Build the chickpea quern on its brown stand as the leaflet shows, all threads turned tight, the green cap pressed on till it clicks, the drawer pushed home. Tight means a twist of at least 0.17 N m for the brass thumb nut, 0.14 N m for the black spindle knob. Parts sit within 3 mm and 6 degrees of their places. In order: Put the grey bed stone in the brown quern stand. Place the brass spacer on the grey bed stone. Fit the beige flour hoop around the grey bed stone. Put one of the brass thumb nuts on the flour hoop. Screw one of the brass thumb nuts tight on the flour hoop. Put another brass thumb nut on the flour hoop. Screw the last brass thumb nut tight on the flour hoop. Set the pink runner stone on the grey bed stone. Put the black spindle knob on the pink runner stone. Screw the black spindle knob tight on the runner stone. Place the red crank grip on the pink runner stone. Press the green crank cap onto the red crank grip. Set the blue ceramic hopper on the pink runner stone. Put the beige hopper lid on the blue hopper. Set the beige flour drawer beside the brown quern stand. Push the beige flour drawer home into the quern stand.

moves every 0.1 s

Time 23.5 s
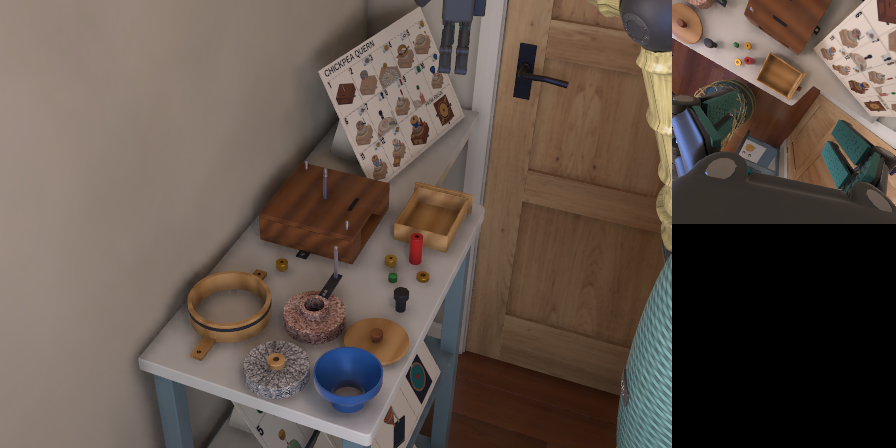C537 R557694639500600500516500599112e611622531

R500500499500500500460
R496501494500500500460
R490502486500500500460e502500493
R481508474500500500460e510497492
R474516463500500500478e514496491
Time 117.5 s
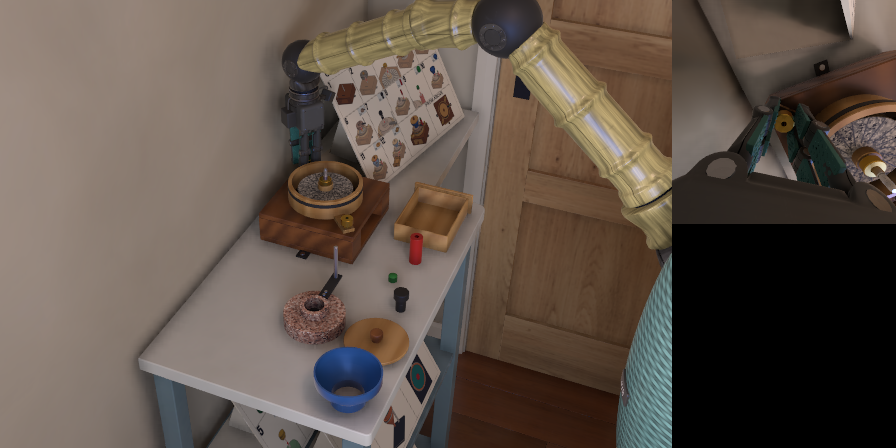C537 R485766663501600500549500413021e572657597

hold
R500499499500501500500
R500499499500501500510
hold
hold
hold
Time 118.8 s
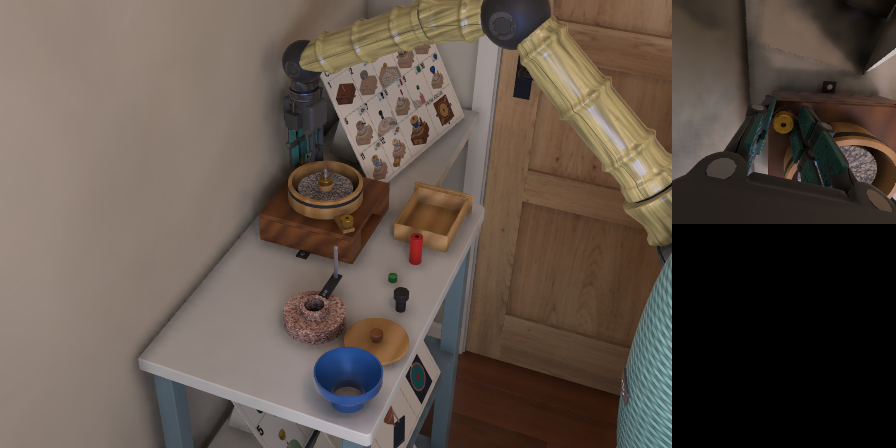C537 R485766663501600501585500448031e577656605

R499499499500446500500e520504530
R501499500499446500500
R501499500499447500500
R500500500500447500500
R499499499500446500500e516510528
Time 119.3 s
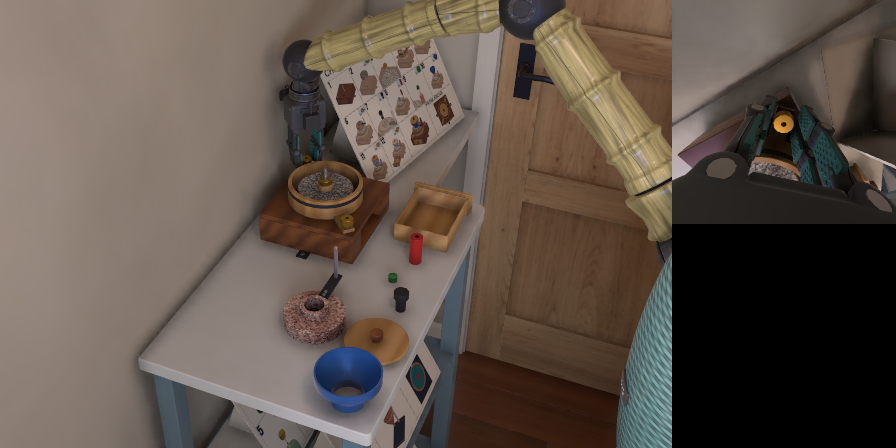C537 R485766663500600501589500545031e587659620

R500499499500446500500
R501500500500446500500
R500500499500450500500
R500499499500469500500e509509516
R500499499500489500500
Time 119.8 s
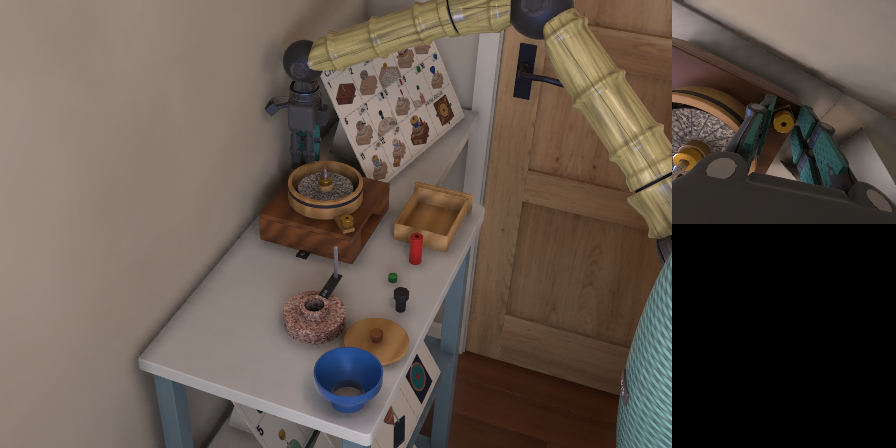C537 R485766663499600500525500597031e594665632

hold
R500499499500500500468
hold
hold
hold
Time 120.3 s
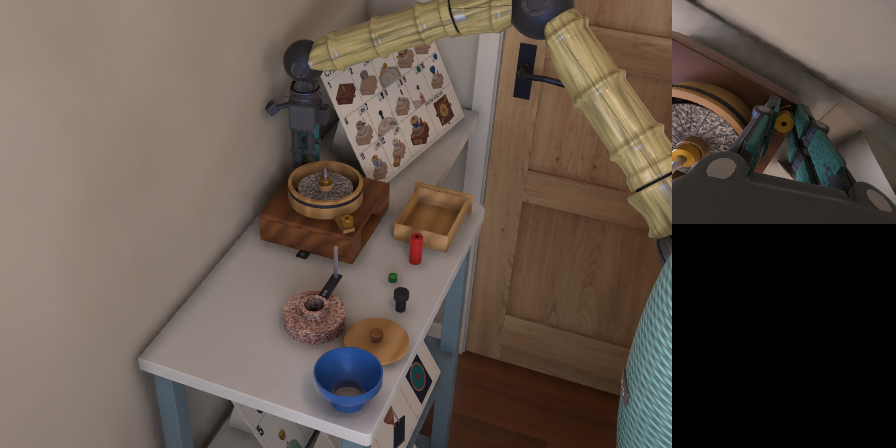C537 R485766663499600500520500598021e594665632

hold
hold
R500500499500524500500
R500500499500549500500
R500500499501559500500
R500500499501560500500e484487472
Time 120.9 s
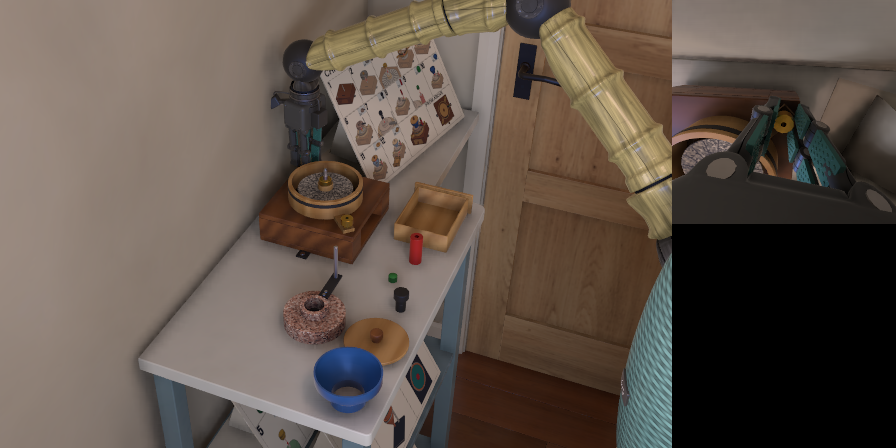C537 R485766663500600500569500572022e590661625

R500499499501559500500
R500499500500559500500
R501499498500560500500
R500499498501555500500e482494470
R500498500501536500500
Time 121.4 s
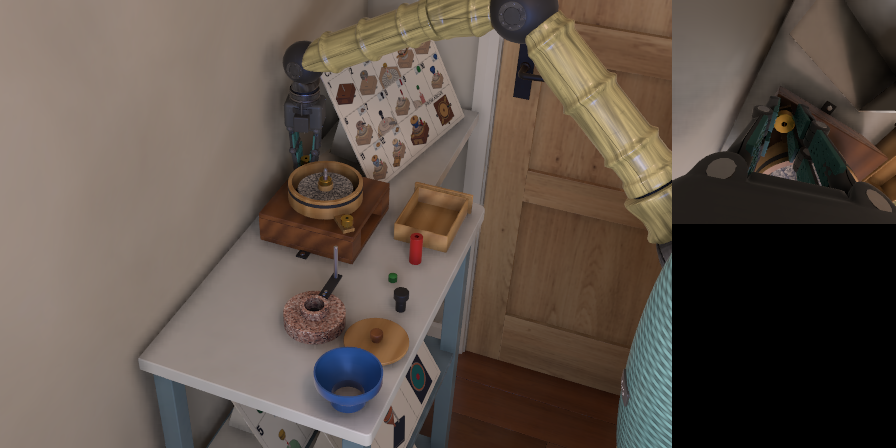C537 R485766663500600500597500474022e581657610

hold
R500498499500502500500
hold
R500498499500504500500
R500498499500522500500
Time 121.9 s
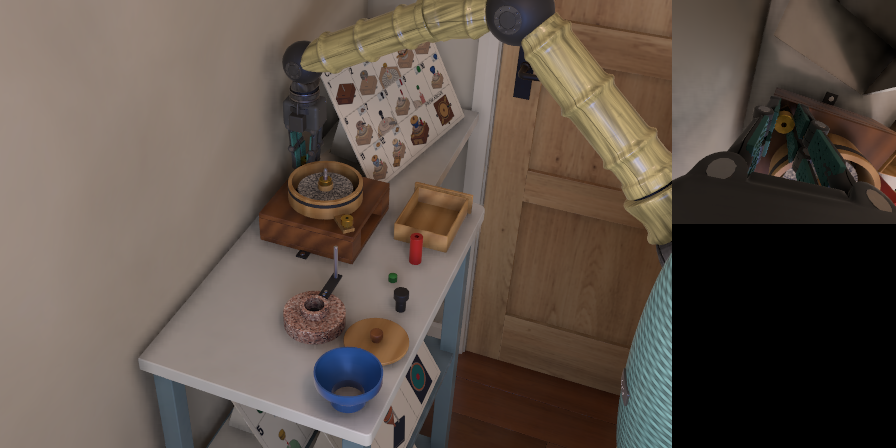C537 R485766663500600500592500461021e579656607

R500498499500542500500
R500497499501552500500e483501474
R500497499501552500500
R500498499500532500500
hold
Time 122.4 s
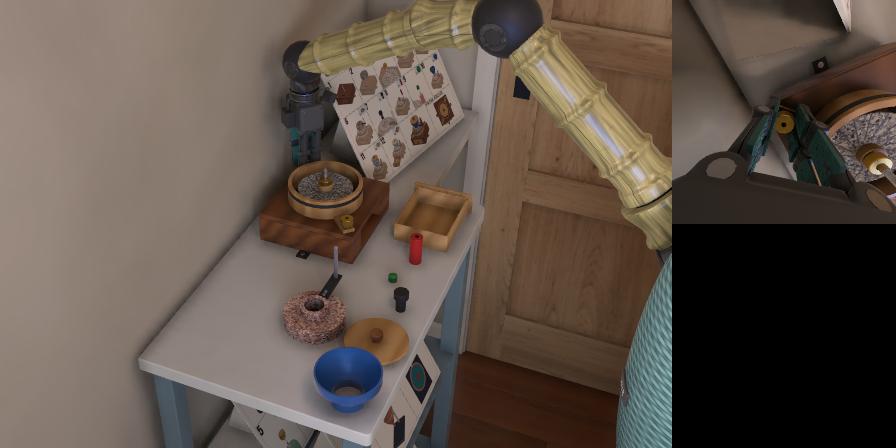C537 R485766663500600500541500409021e572657597

R500498499500503500500
hold
R500498499500501500510
hold
hold
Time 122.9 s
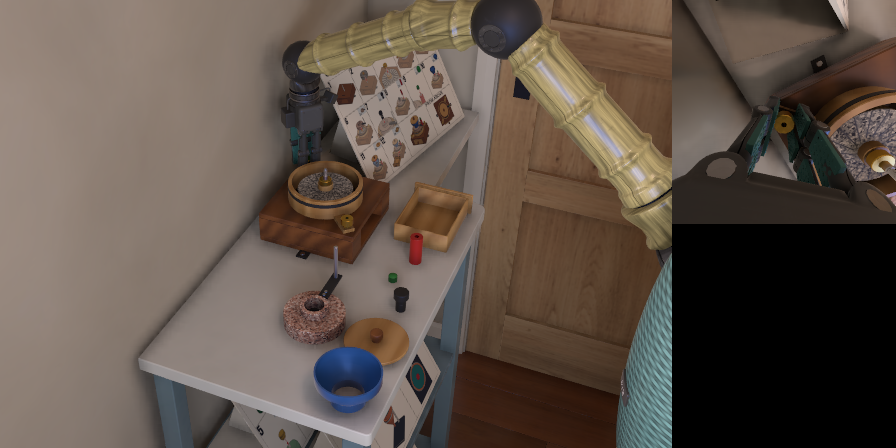C537 R485766663500600500540500408028e572657596

hold
hold
hold
hold
hold
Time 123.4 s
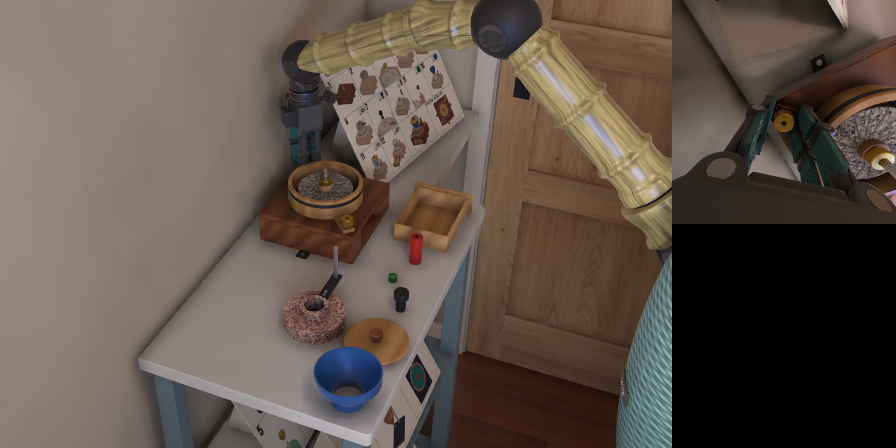C537 R485766663500600500539500408031e572657596

R501487499
R501476499
R501468494
R501469486500498499540
R501472469500493500500
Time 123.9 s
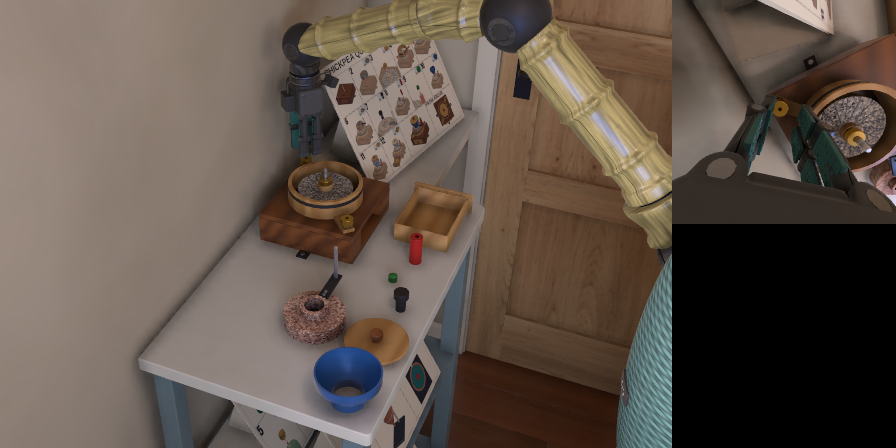C537 R485754661500600500541500409036e575652593

R503478452500490500500
R504484442501488500500e515474469
R504490439500488499500e515477471
R504496439499488499500
R504500440499487500500
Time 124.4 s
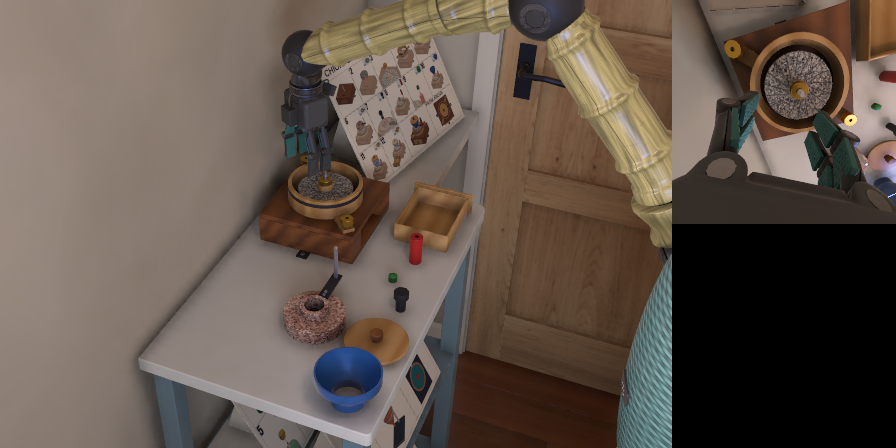C537 R487747631500600500559500419071e583639577

R503502439500487500500
R504503438500487500500
R504506439499488500500e509490477
R504509440499488499500e508492480
R504512441499488499500
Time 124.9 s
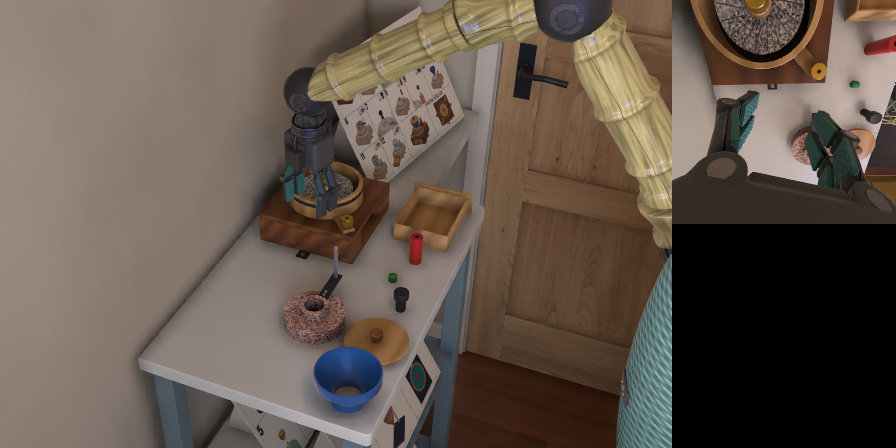C537 R489749601500600501575501434071e588633561

R503514441499487500500
R503517441499488500500
R503521444499488500500
R503528449499489500500
R503534455499491500500e489507487
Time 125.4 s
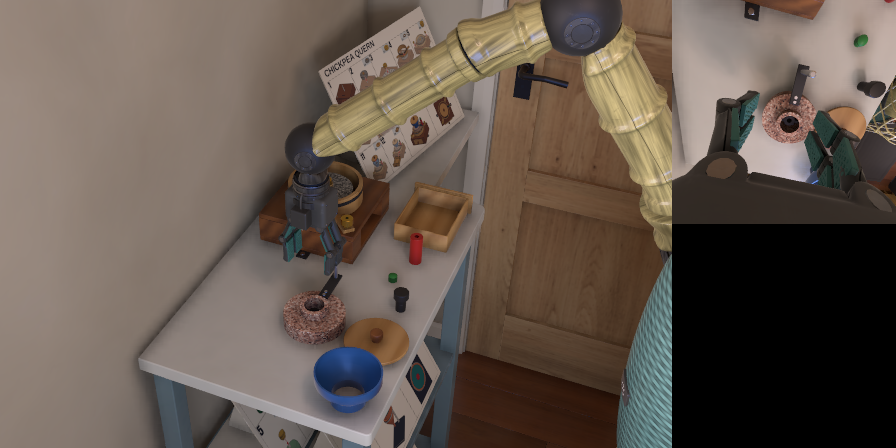C537 R491760567500600500589500455071e587633548

R502533469499494500500e487509494
R501527484e488509499
R500516495500499500500
hold
hold
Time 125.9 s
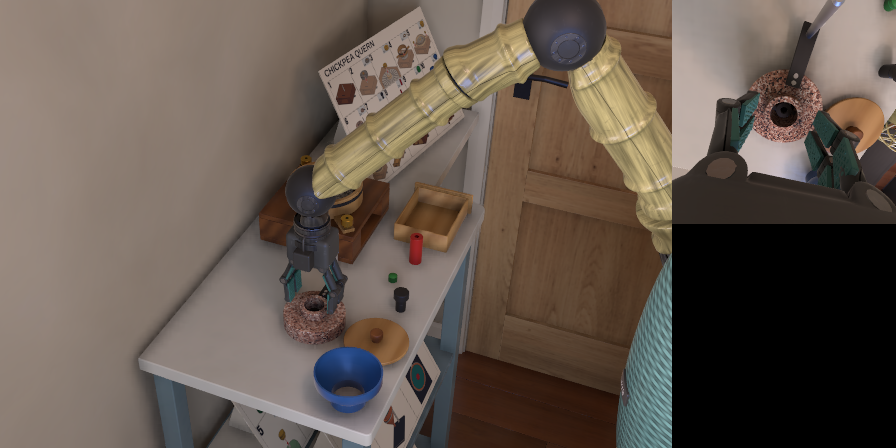C537 R491772558500600500592500460071e582636546

hold
hold
hold
hold
R500500501
R500500501
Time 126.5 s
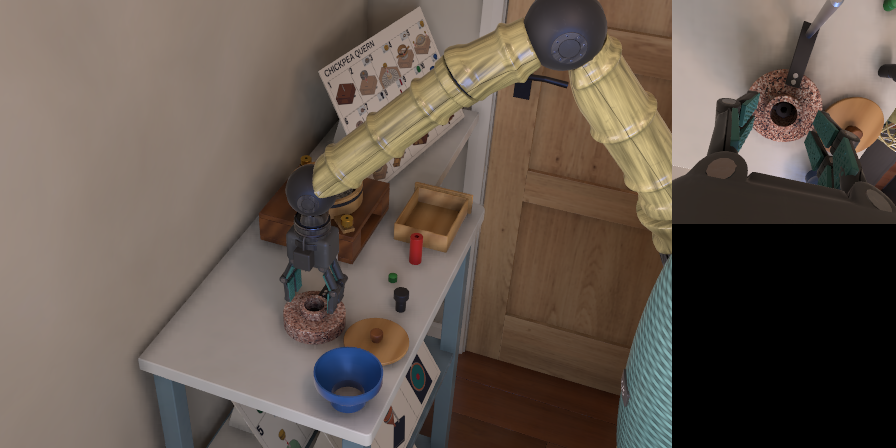C537 R491772559500600500592500460071e582636546

hold
hold
R500506500
R500513500499500501500
R500516500
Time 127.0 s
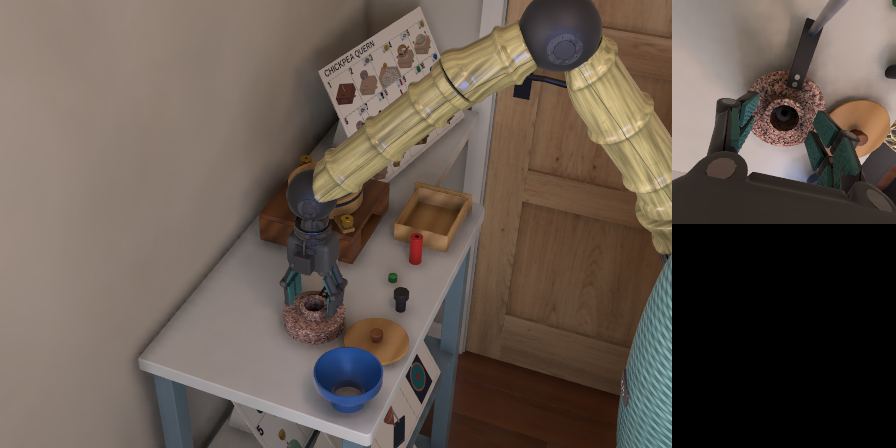C537 R491776559499600499592500460071e581637547

R500513500
R500507500
hold
hold
hold
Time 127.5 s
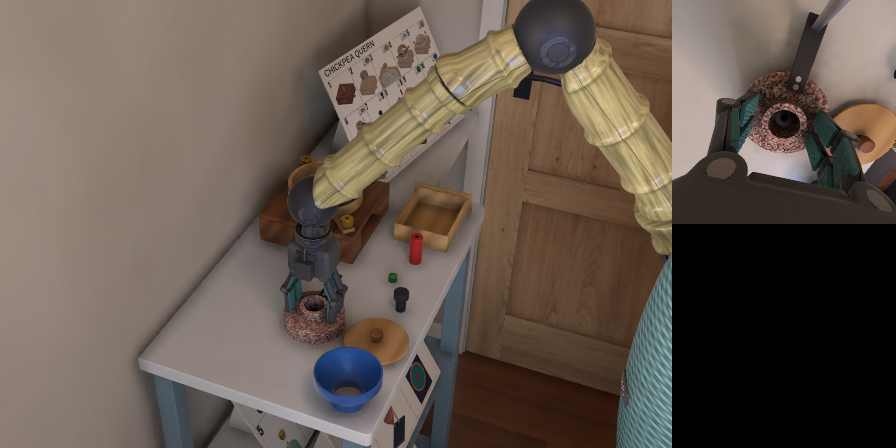C537 R491778559499600499592500460071e579638547

R500499499500500500460
R500500499500500500460
R500500500500500500460
R500500500500500500460
R499500500500500500490
R500500500500500500490
R500500500500500500490
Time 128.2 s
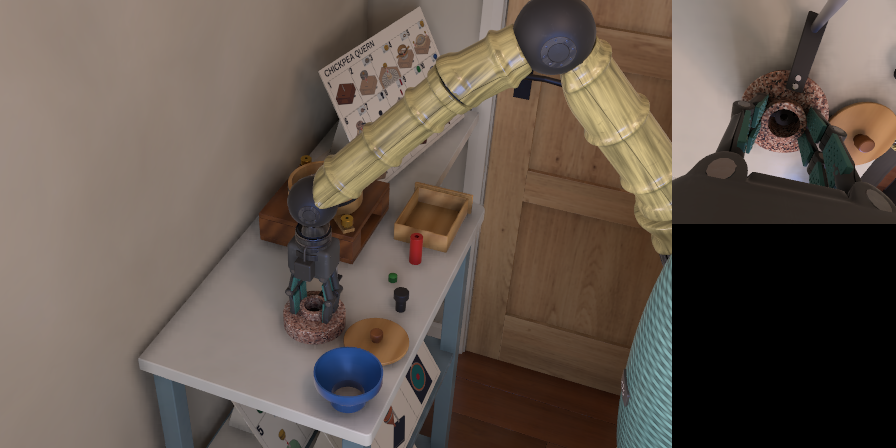C537 R491778559499600499592500460051e579638547

hold
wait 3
R500489503
R500477509
R501463523
R503455537e521485522
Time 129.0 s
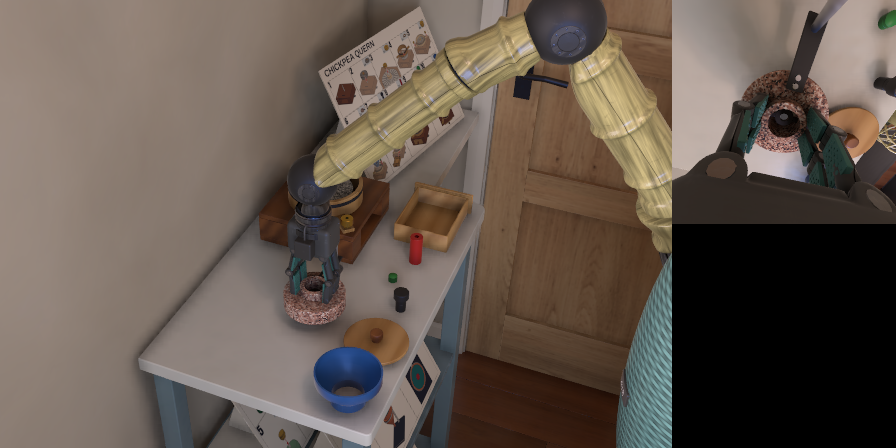C537 R491768566500600499592500460051e583635549

R503455547e521486528
R503459552e519490529
R503462555e517493530
R504464557e515495530
R504466558e513496530
